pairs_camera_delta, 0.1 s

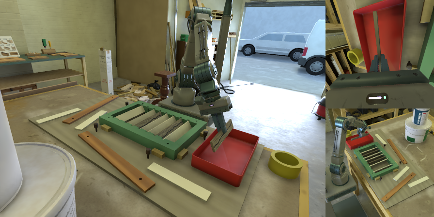R 224 81 711, 32 94 13, -75 17 64, 7. Base. Camera 463, 4 -92 -40

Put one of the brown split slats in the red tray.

position x=+43 y=+13 z=-26 rotation rx=+0.2 ry=-0.2 rz=+0.6 grip=-7 | base forward=+0 left=+0 turn_left=+0.0
